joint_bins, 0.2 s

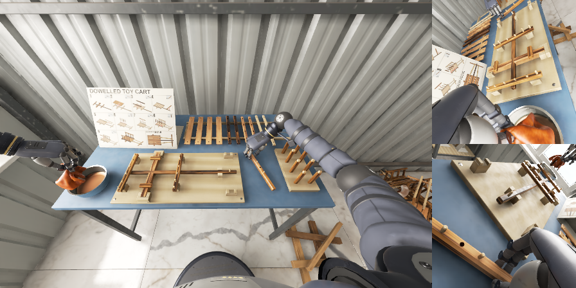R joints 52 40 -50 69 97 -84 -88, 559 -240 15, 7 4 -100, -22 98 2, 12, tips 15 33 124, 23 60 125, 5 60 125, -10 43 56, -22 42 51. L joints 67 77 -67 73 121 -81 -80, 484 485 138, 0 0 -100, -32 95 0, 0, tips 14 -39 125, 20 -51 126, 4 -49 126, -12 -46 122, -28 -88 110. Torso joints 668. Base. Camera 130 -9 580, 68 -8 -73, -11 -99 0

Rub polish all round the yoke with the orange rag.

128 128 128 128 128 128 128 46 127 117 131 129 134 129 128 135 130 128 128 128 128 128 128 128 128 128 128 128 128 128 0 128 128 128 128 128 128 128 128 128 128 128 128 128 128 128 128 128 128 128
